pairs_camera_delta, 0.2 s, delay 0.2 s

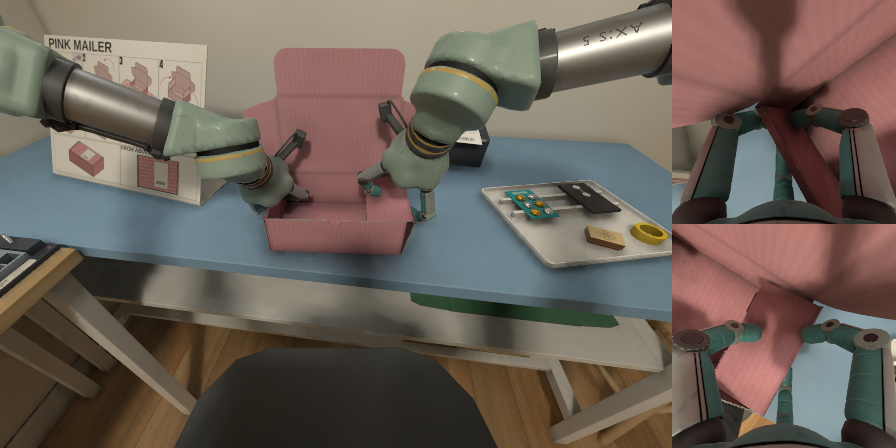R 108 -53 497, -6 36 93, 100 6 5, 54, tips 0 -35 137, 28 14 134, -33 21 137. L -112 -59 564, 6 13 99, 98 20 -9, 3, tips 0 15 132, 5 -5 133, -5 -4 133. Base. Head 0 41. Camera 356, 0 -75 -66

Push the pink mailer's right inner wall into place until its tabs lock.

R: position x=+1 y=+5 z=+31 rotation rx=+9.2 ry=+5.1 rz=-1.3 grip=+4 thumb thumb_x=+0 thumb_y=+0 thumb_z=+0 index index_x=+6 index_y=+14 index_z=+5 middle middle_x=+4 middle_y=-12 middle_z=-2 | L: position x=-2 y=+9 z=+8 rotation rx=+2.6 ry=-0.9 rz=+0.6 grip=+9 thumb thumb_x=+0 thumb_y=-15 thumb_z=-11 index index_x=-23 index_y=+15 index_z=-24 middle middle_x=+23 middle_y=+14 middle_z=-24 | base forward=+0 left=+0 turn_left=+0.0
